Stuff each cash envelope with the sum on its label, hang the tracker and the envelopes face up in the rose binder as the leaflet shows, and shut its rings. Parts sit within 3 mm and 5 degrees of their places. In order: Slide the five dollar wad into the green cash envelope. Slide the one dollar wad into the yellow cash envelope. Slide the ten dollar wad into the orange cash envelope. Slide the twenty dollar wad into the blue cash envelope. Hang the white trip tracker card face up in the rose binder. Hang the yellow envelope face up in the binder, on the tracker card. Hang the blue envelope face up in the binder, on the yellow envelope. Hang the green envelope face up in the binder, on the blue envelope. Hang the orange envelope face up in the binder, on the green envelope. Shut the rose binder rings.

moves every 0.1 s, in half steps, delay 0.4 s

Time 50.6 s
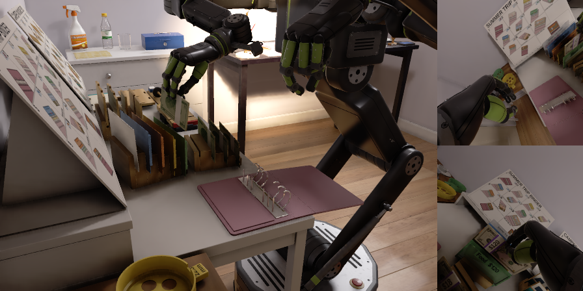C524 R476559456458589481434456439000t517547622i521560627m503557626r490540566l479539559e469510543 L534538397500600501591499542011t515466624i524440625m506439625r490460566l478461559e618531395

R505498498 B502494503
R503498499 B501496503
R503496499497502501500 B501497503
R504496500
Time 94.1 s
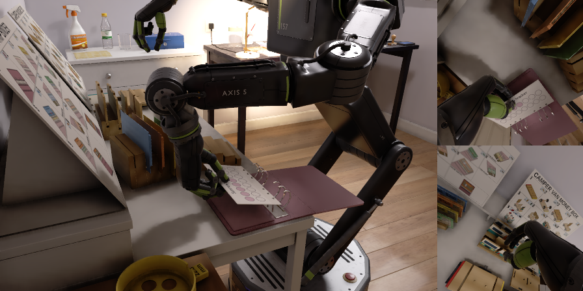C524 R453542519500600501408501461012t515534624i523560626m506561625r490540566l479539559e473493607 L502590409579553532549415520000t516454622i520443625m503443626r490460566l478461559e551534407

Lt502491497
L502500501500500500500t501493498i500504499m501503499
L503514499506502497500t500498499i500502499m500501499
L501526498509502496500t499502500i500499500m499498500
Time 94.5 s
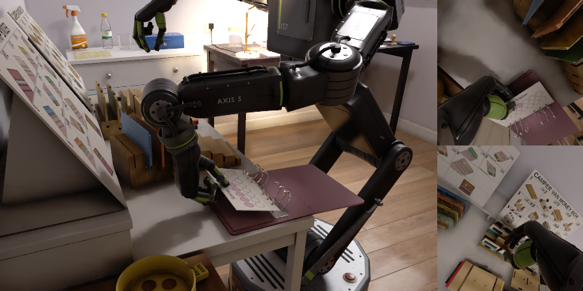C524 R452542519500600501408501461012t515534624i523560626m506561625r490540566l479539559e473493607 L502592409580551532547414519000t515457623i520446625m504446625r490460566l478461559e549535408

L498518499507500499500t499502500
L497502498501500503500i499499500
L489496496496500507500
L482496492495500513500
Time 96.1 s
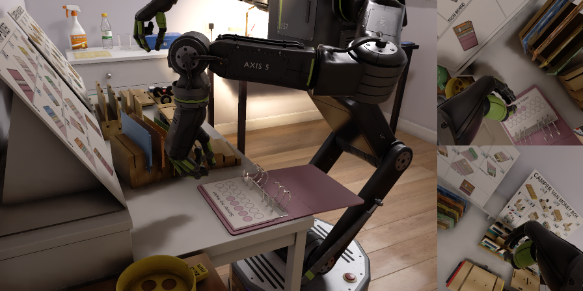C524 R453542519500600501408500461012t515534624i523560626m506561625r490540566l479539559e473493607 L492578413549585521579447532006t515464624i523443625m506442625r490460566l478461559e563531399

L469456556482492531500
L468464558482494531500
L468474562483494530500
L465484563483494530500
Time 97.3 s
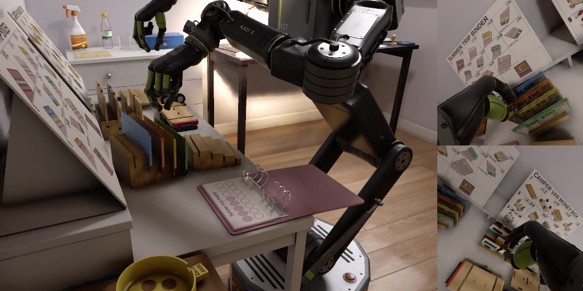C524 R452542520500600501408500461012t515534624i523560626m506561625r490540566l479539559e473493607 L467563450481597487583523551007t515464624i523442625m506442625r490460566l478461559e546536410

hold
hold
hold
hold
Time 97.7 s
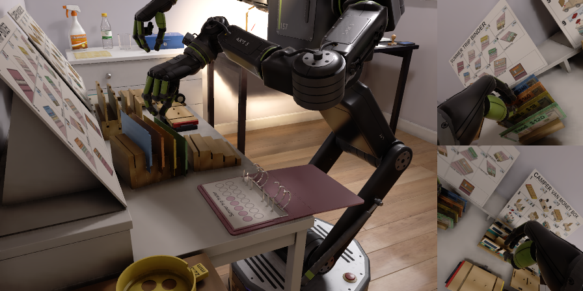C524 R452542519500600501408501461012t515534624i523560626m506561625r490540566l479539559e473493607 L465567452477596485582528551007t515464624i523442625m506442625r490460566l478461559e545539413

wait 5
L501512498499500506500
L501526498498500508500
L503538499499502506500
L501542498
L503536499
L502524501e502506501
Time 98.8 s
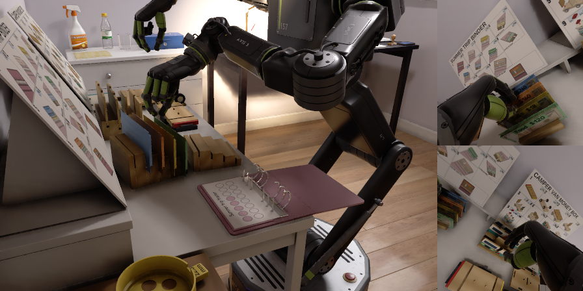C524 R452542520500600500408501461012t515534624i523560626m506561625r490540566l479539559e473493607 L465569452475595484581530551007t515464624i523442625m506442625r490460566l478461559e546541413

L502510501
hold
Lm500499500
hold
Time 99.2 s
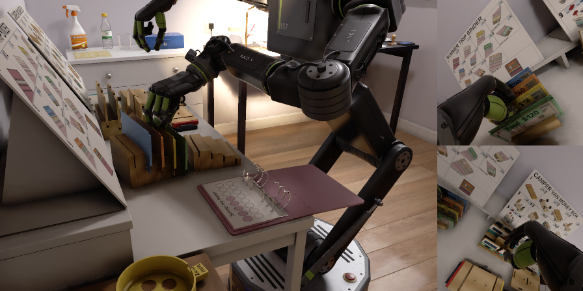C524 R452542519500600501408501461012t515534624i523560626m506561625r490540566l479539559e473493607 L465577452473595484581531550007t515464624i523442625m506442625r490460566l478461559e548544413

Lt501491498i497506499m498502500
Lt503482494m498504500
Lt503483495m498506500
Li498508498
Li499509497m499507498
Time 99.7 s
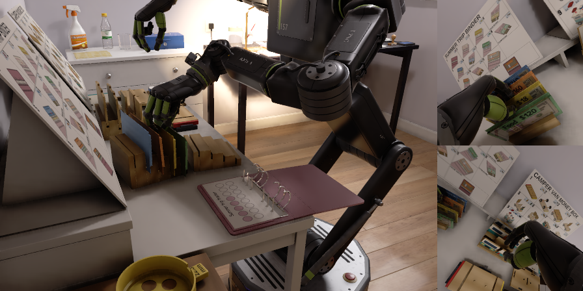C524 R452542520500600500408501461012t515534624i523560626m506561625r490540566l479539559e473493607 L465578452473595484581531550005t515463624i523443625m506443625r490460566l478461559e548544413

Lm500509496
Lm500508496
Lm502506496
Lm502504497
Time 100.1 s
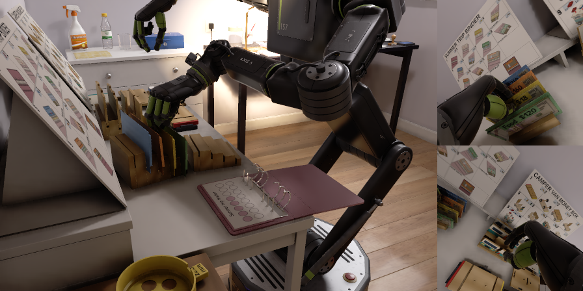C524 R452542520500600501408501461012t515534624i523560626m506561625r490540566l479539559e473493607 L465578452473595484581531550001t515459624i520443626m503443627r490460566l478461559e548544413

hold
hold
L503476499
L504452497501500498500
L503426495502500497500
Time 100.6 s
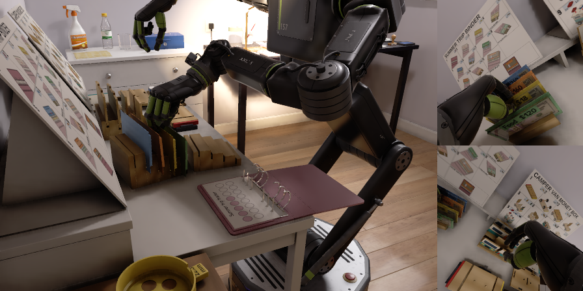C524 R452542519500600501408501461012t515534624i523560626m506561625r490540566l479539559e473493607 L465578452473595484581531550001t516459624i520443626m504443626r490460566l478461559e548544413

L506410490504500493500e488456484
L514412478510504487500e497446477
L521424466512506482500m500502499
L527450451514506476500
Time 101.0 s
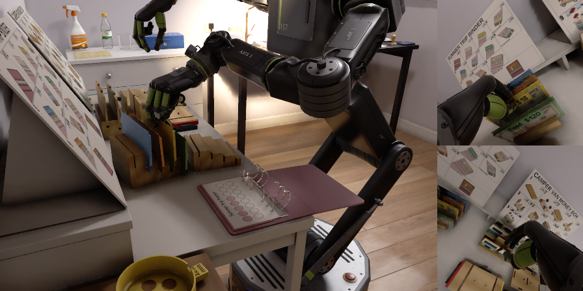C524 R452542519500600501408501461012t515534624i523560626m506561625r490540566l479539559e473493607 L465569451474595485581530550001t516459624i521443626m504443626r490460566l478461559e547541412

L531474444517508473500m500503498
L535490442517508473500m500505497
L536500440517508473500m500507496
L533506441518508471500m500508496
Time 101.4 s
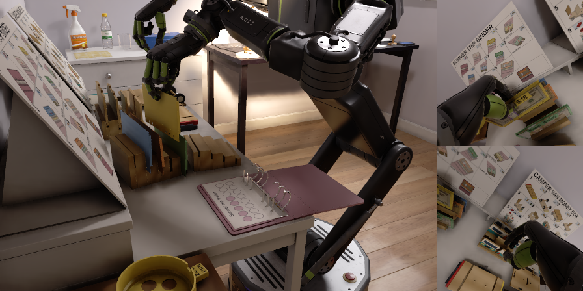C524 R452542520500600500408501461012t515534624i523560626m506561625r490540566l479539559e473493607 L469554444487599493586515549001t516459624i521443626m504443626r490460566l478461559e549530406

L532512442518508471500
L531514444517508473500
L531518449517508473500
L528520454517508470500
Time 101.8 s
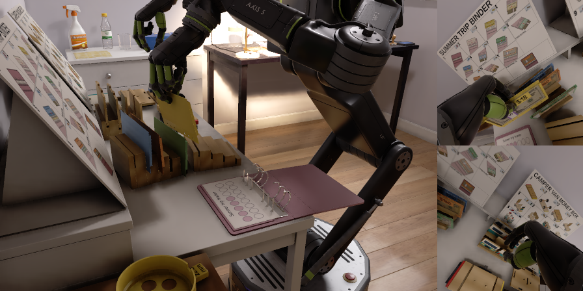C524 R452542519500600501408501461012t515534624i523560626m506561625r490540566l479539559e473493607 L477554432508599507589489544000t516459624i520443626m504444625r490460566l478461559e558527400

L524522456517508470500
L521526459516508472500
L520530463516508472500
L519532470517508473500e480496507
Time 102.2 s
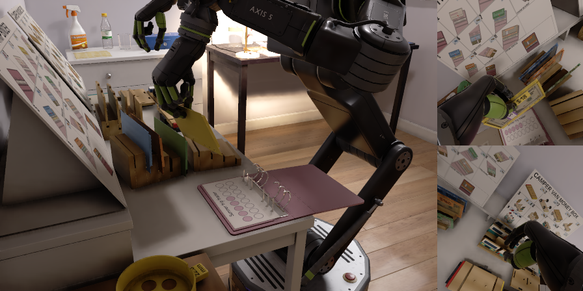C524 R453542519500600501408500461012t515534624i523560626m506561625r490540566l479539559e473493607 L484558421530593519587465535000t516459624i520443626m503445625r490460566l478461559e561526399

L517534470517506473500
L517540470516506472500
L515546474516508472500
L514550478515508477500
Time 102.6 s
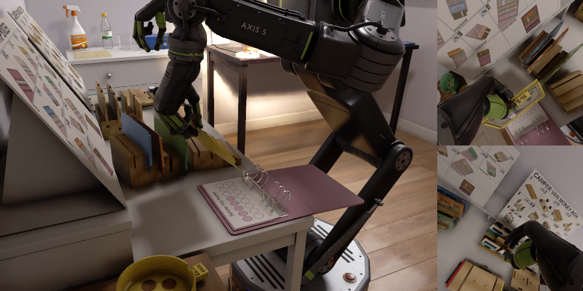C524 R452542519500600501408501461012t515534624i523560626m506561625r490540566l479539559e473493607 L489564413551581528579443524000t516459624i520443626m503445625r490460566l478461559e559526400

L512554482513506480500
L509546489507504488500
L505532496501502494500
L504516497
